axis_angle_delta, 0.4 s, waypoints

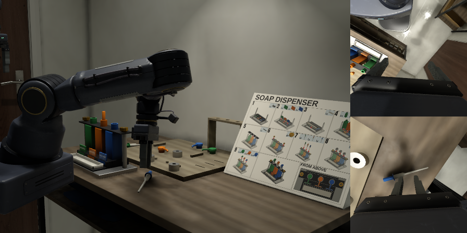R 313 -362 843, -21 -4 -98, -97 -12 22, 29. L 311 230 1124, 0 0 -100, 0 100 0, 110. Base. Camera -790 -903 1192, 92 37 -16, 37 -93 0

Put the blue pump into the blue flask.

right position: 2.5 0.6 0.6; rotation: 0.21 0.03 0.98 40.2; gripper: 3.0
left position: 0.0 0.0 0.0
base: 0.0 0.0 0.0
